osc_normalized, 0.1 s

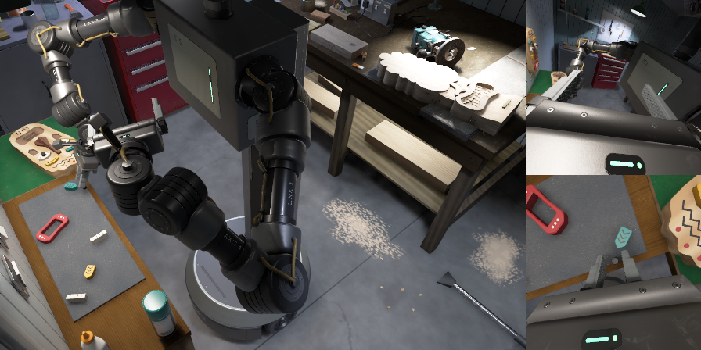R 454 -287 49, 44 -6 -90, -13 -99 0, 30. L 360 131 549, -35 -94 -7, -93 34 12, 110. Base. Camera 534 790 1056, -42 -53 -74, -79 61 0

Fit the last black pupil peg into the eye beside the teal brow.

[0.000, 0.007, -0.013, 0.000, 0.000, 0.000, 0.45, 0.000, 0.000, 0.000, 0.000, 0.000, 0.000, -1.00, 0.000, 0.000, 0.000]
